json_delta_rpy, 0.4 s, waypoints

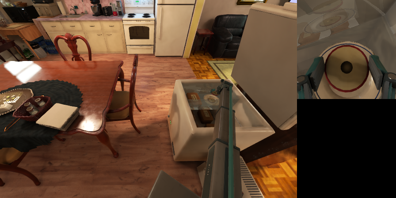R 1122 58 105, 53 14 -84, 25 -97 0, 70. Base. Camera 22 213 907, 58 36 -73, 54 -84 0

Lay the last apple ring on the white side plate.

{"arm": {"position": {"x": 4.3, "y": 1.6, "z": -63.0}, "rotation": {"roll": -0.3, "pitch": 1.9, "yaw": -0.4}, "grip": 0.71}, "base": {"forward": -0.2, "left": 0.2, "turn_left": 0.0}}
